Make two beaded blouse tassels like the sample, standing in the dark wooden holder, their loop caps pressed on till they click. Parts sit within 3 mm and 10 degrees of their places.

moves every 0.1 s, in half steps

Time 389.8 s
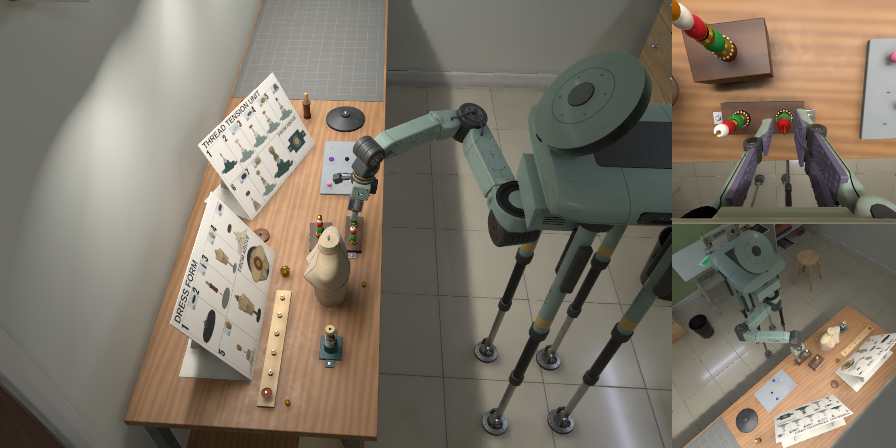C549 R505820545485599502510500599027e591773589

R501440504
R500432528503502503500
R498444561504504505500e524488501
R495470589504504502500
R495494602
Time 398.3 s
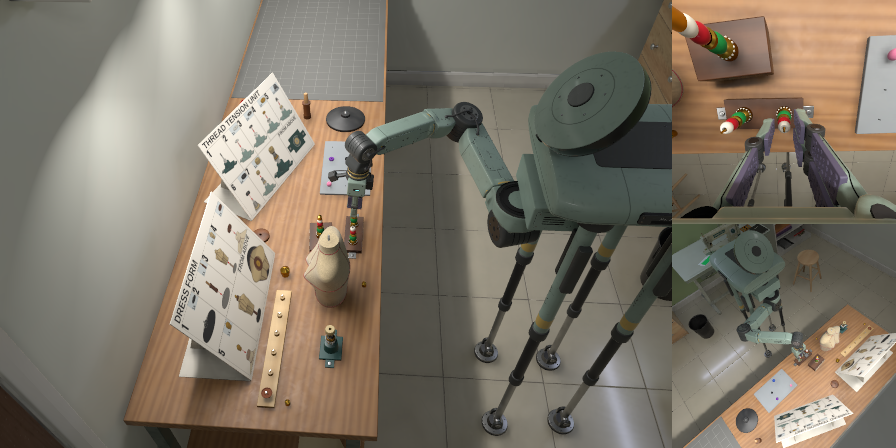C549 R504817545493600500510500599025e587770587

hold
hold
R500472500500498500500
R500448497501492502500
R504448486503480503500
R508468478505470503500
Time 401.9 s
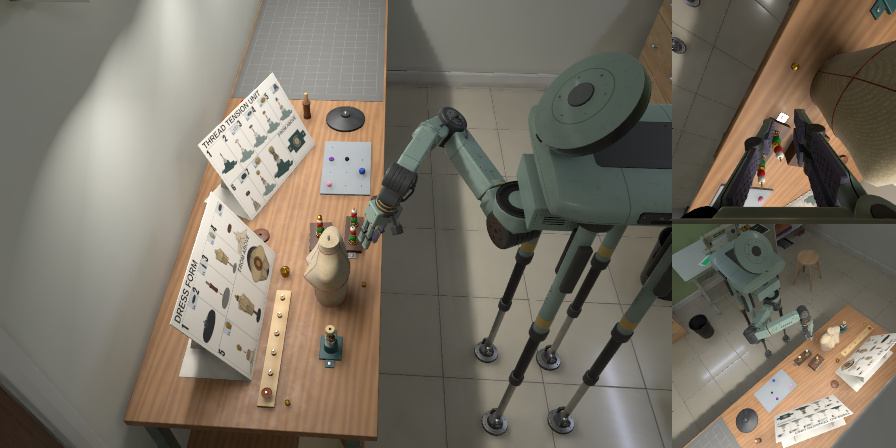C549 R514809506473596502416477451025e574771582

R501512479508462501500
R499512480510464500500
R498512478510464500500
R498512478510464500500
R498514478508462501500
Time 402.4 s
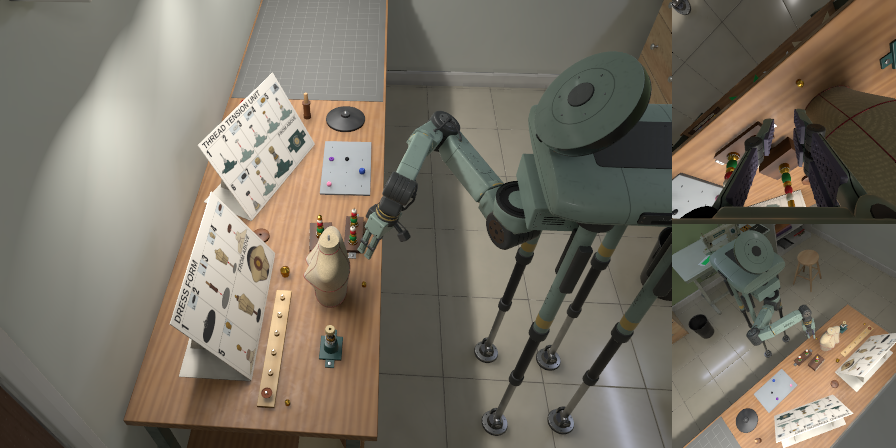C549 R514812501472596501437483424025e568773580

R498514478508462501500
R498514478509462498500
R498514478509464495500
R497516477509464495500
R495518478509464495500
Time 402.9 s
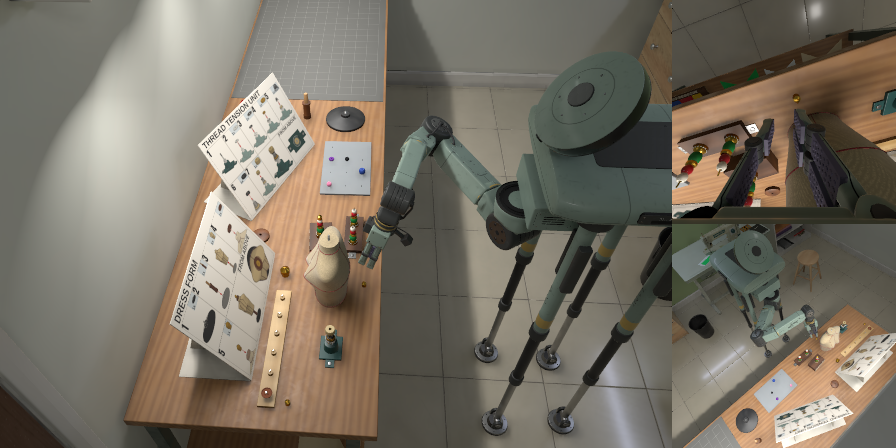C549 R513816495474597499467491406025e563775577

R497518477509462495500
R498520478507462497500
R498524478507464497500
R497524484506470498500
R498522488506476498500
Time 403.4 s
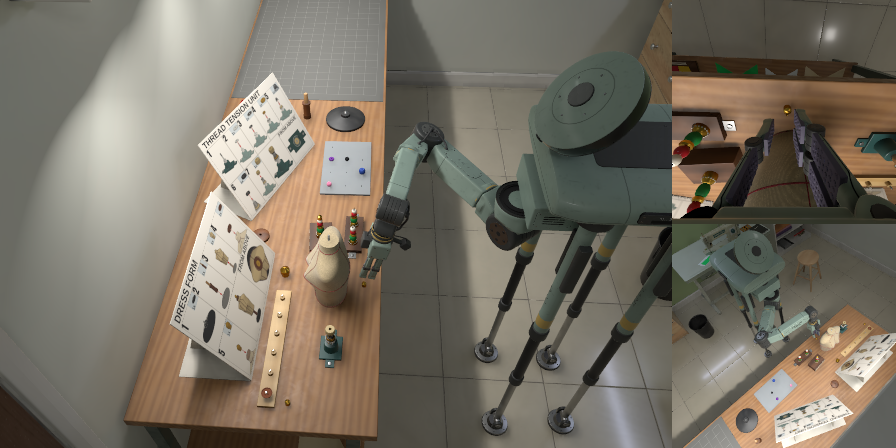C549 R513822489478598499498498400025e557778574

R498520494503482497500
R496516498
R494514499500498500500
R494510499
R496506498
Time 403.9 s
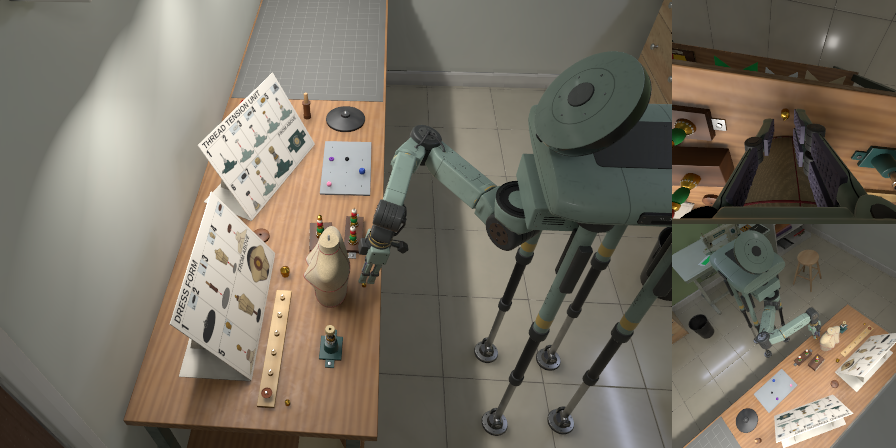C549 R512826489479598499506500400025e556780573

hold
hold
hold
R497518500
R496536498
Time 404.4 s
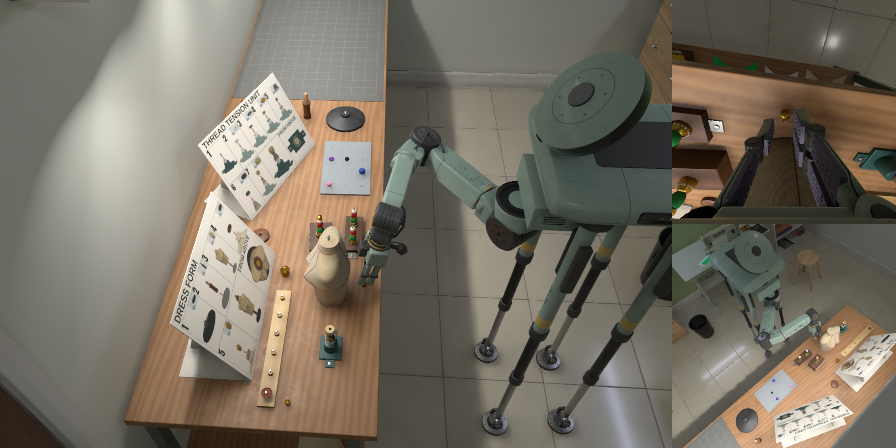C549 R511829488479598499506500400025e555781573

R497538497
R499528498
R500518500
hold
R500502500
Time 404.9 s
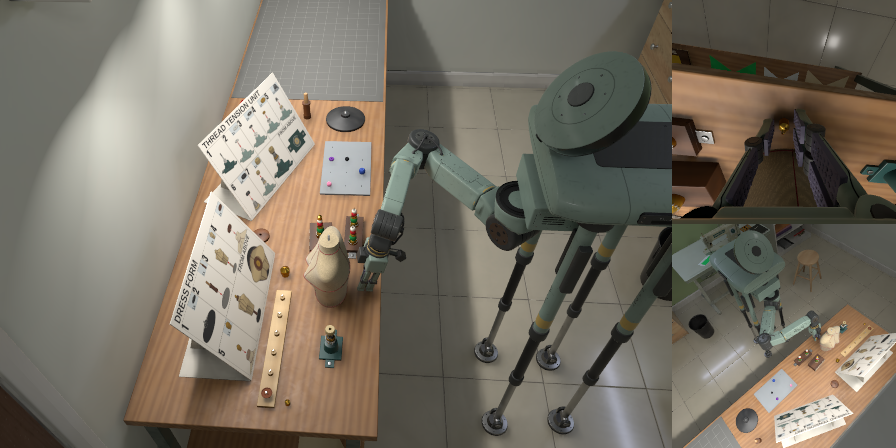C549 R511834488479598499506500400025e555784573

R500500500500500500475
hold
hold
hold
hold
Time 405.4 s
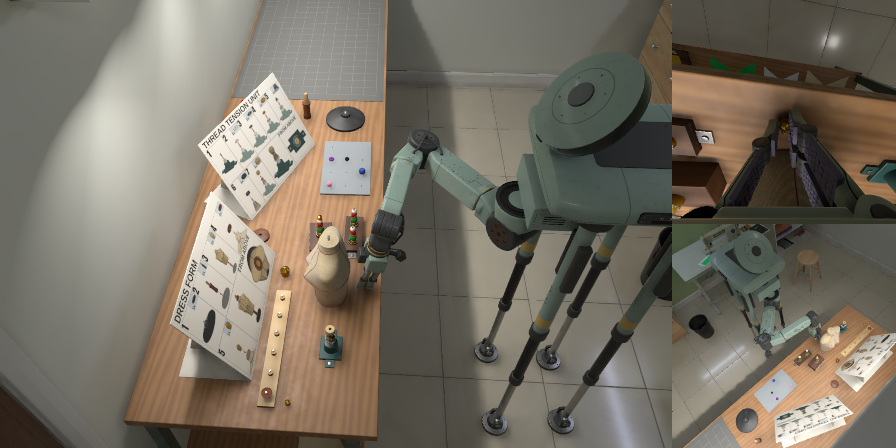C549 R511834488479598499506500400012e555784573

hold
hold
hold
R502470506500504503500e505492503
R504438515498508504500
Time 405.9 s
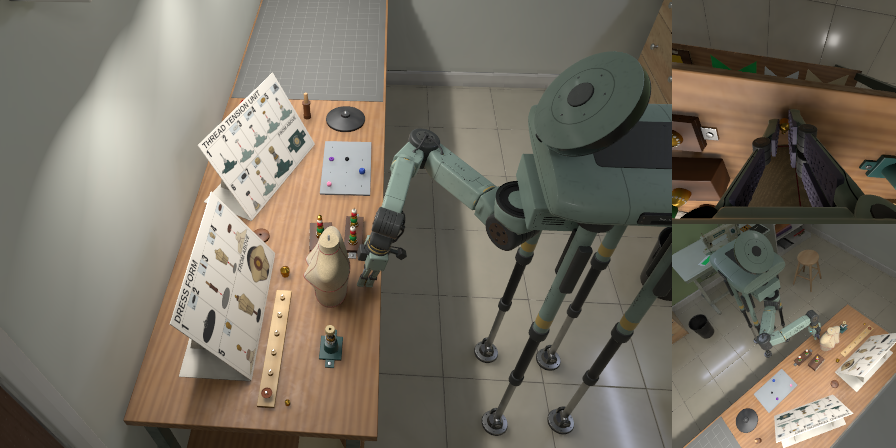C549 R511830489478598499504500400011e555783573

R511428535496520508500
R516436554494530512500
R519440565494536512500
R517444566495536507500
R509452565498538504500
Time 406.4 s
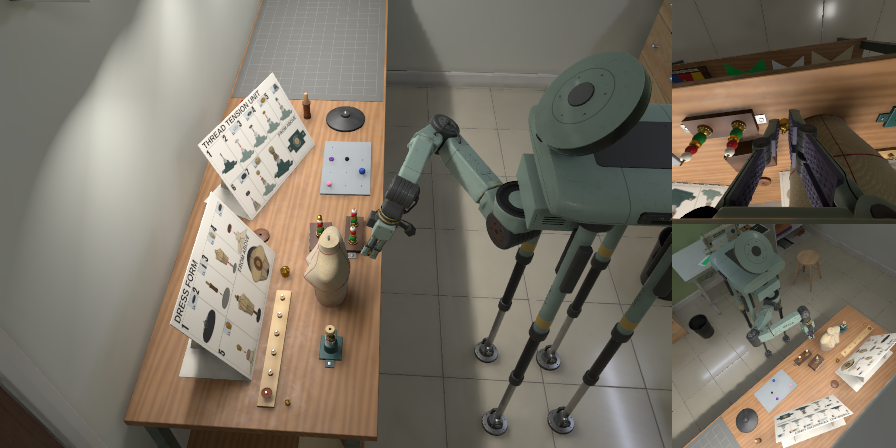C549 R515814504470595502477494403011e569777582

R499462565498540501500
R490470567498540501500e551458512
R485474571499538498500e553450508
R482478574500538497500
R480484570500538497500
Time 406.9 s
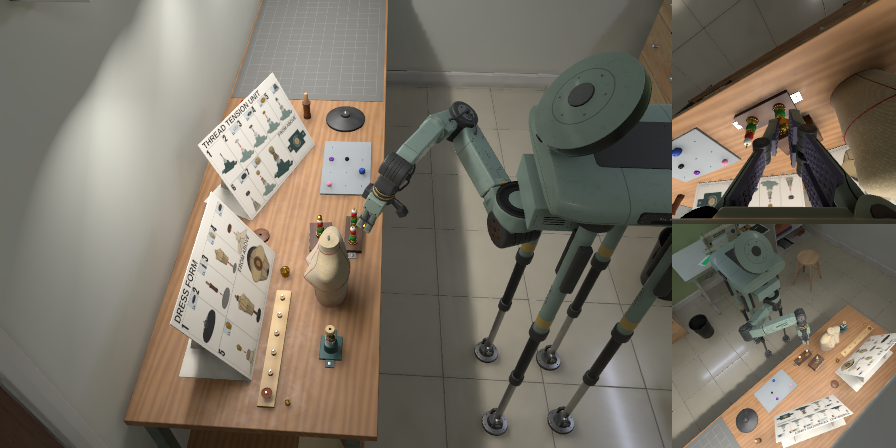C549 R512806522473596511445494417011e582768585

R475486574501538494500
R475488577499538493500
R477494573500534490500
R479500566500530490500
R482510554498522491500
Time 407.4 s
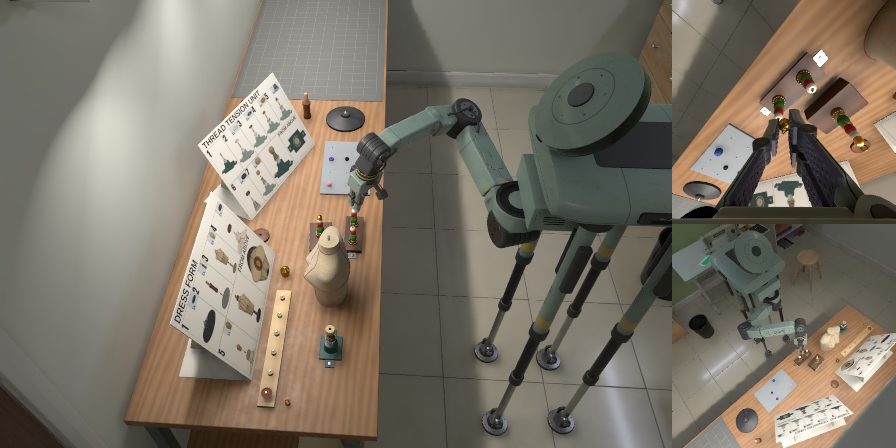C549 R506805540485598516422498438011e584765585

R487518539499516493500
R492518522
R495514509
R495510504
R497506503
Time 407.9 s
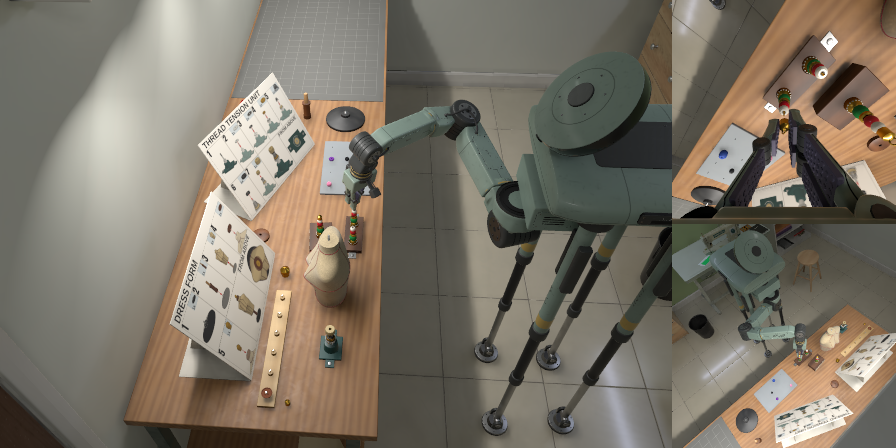C549 R504809545488598517419500442011e584767585

hold
hold
hold
R502502499500492500500
R502502499500482500500
R504504499500476500500
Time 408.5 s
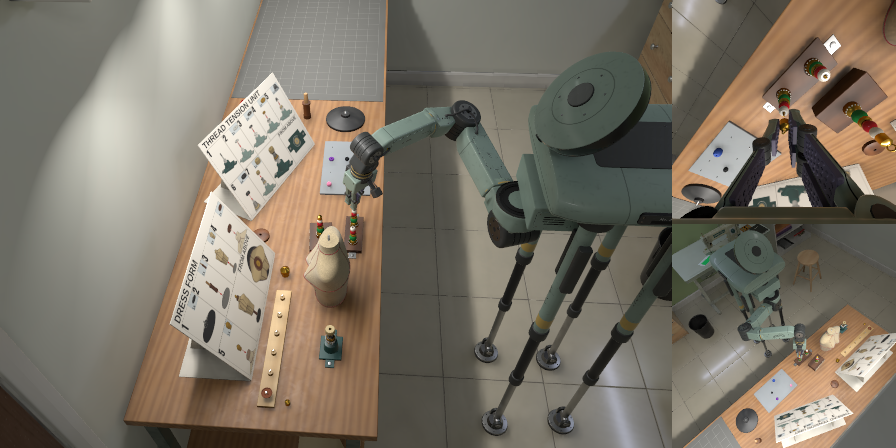C549 R504809545487598516424500435011e584768586

R504504499500476500500
R503506497500480500500
R500508497500488500500
R500512500500494500500
R500512500
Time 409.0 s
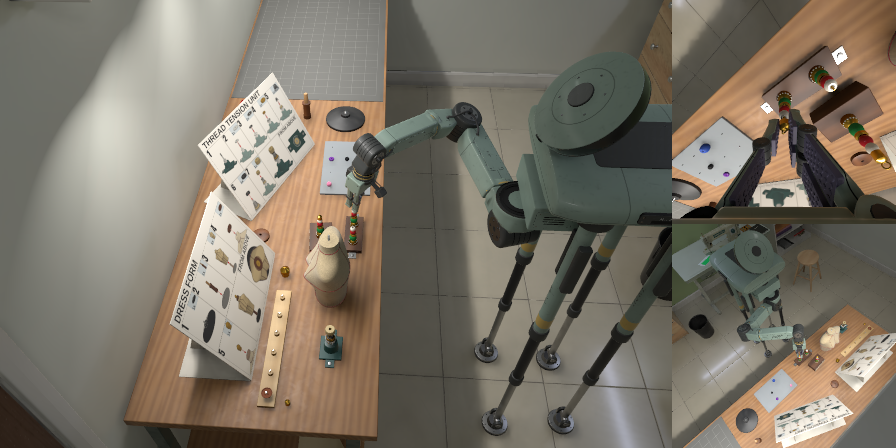C549 R505811545485598514433500426011e586770587

R500510500
R502506499
hold
R500502500
hold
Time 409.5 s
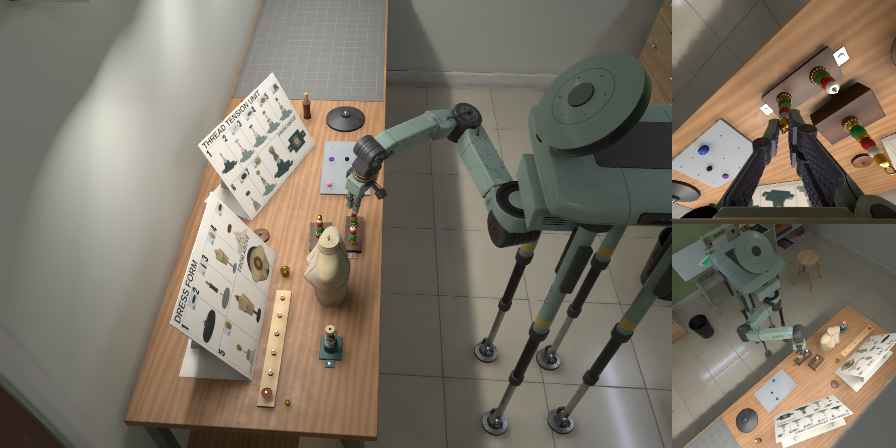C549 R505813544485598514433500426011e586771587

hold
hold
R500504500
R500508500
R500512500
R500514500
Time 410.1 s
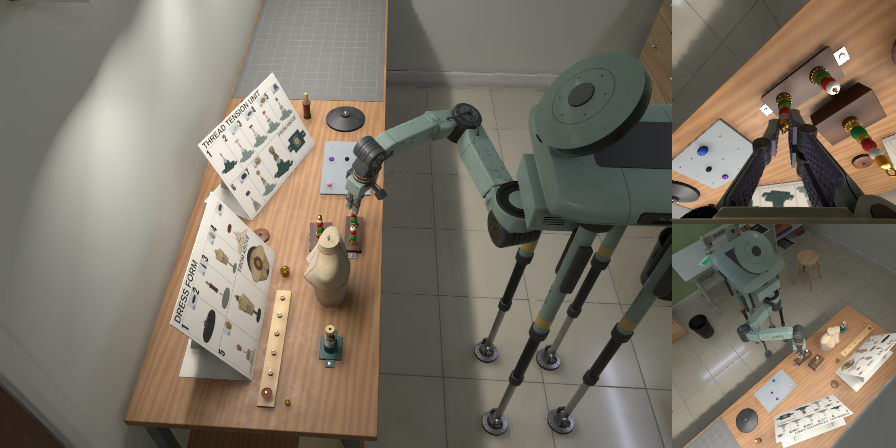C549 R505813544485598514433500426011e586771587

R500518500
R500522500
hold
hold
hold
R498512501
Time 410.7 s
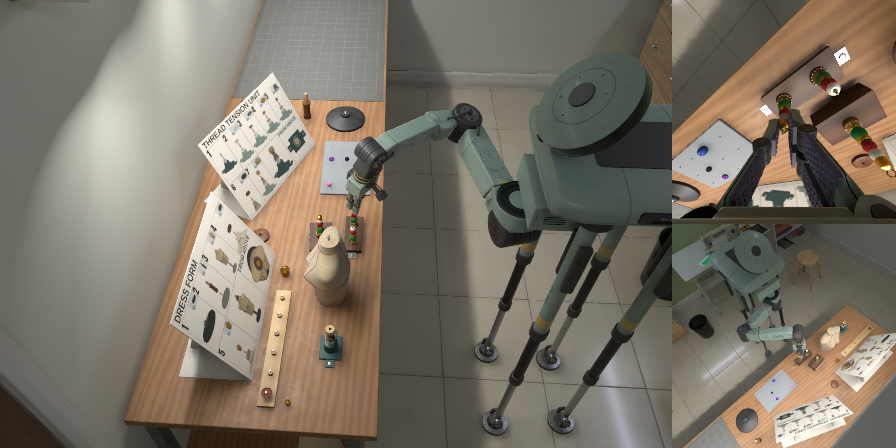C549 R505813544484598515433500426011e586772587

R498502501499498498513
hold
R500502500
hold
hold
hold
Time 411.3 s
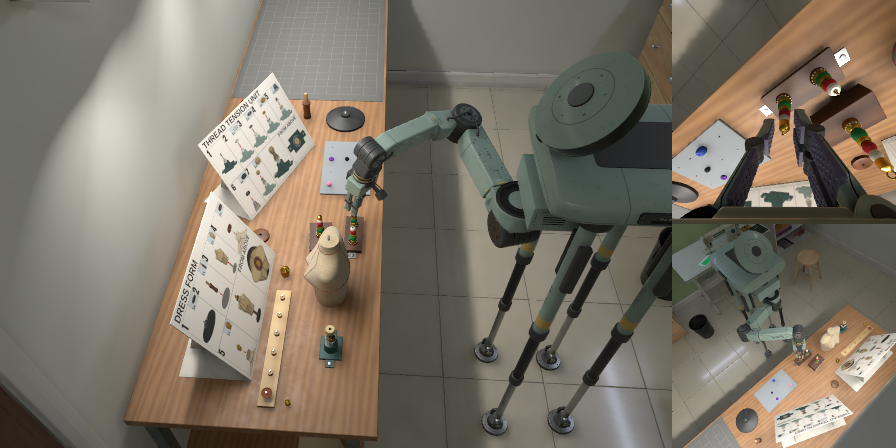C549 R505814544484598514433500426024e586772587

R502468496
R506440488500498503500
R519438454500492510500
R534458418501484517500
R539474399501480520500
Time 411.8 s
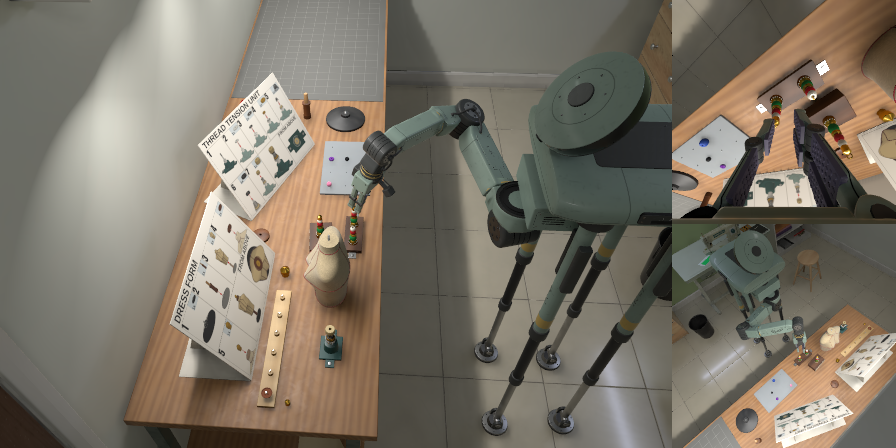C549 R509803535477596513438496422024e587767586

R538480392499476521500
R531484390498474523500
R526484389496472524500
R519482387494470521500
R509480387493468516500
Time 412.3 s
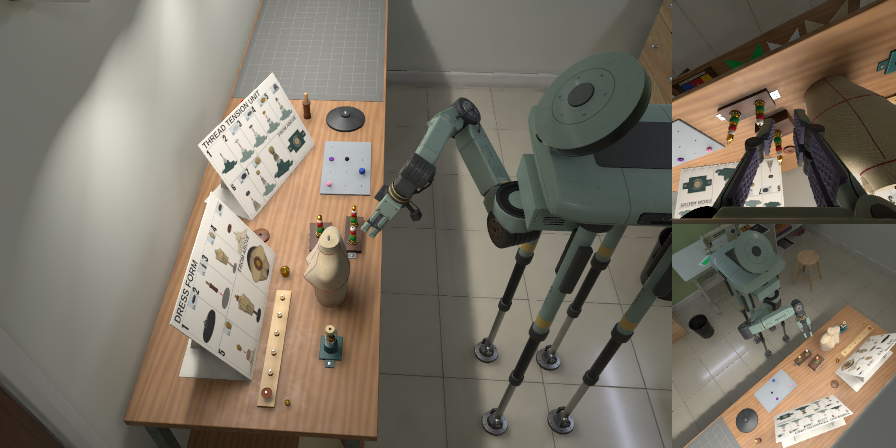C549 R516798507456590504460484410024e582763583

R498478383493468511500
R488478386494470505500
R478478384494472502500
R471480387496476501500e416484437
R462484389497478503500e401508429
